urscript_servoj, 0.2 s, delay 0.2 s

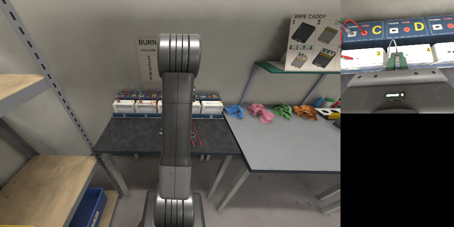R joints 0 33 91 2 10 -3, 683 -59 140, 72 1 -69, 3 -100 2, 11. Torso joints 368. Base. Head 3 38. Camera -83 4 623, 79 4 -62, 5 -100 0
servoj([-0.0078, 0.5693, 1.5880, 0.0268, 0.1800, -0.0573])
rq_move(230)
set_torso([0.368])
set_base([0.000, 0.000, 0.0000])
set_head([0.0521, 0.6623])

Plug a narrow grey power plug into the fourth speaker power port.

servoj([-0.0073, 0.5870, 1.5906, 0.0321, 0.1707, -0.0624])
rq_move(255)
set_base([0.000, 0.000, 0.0003])
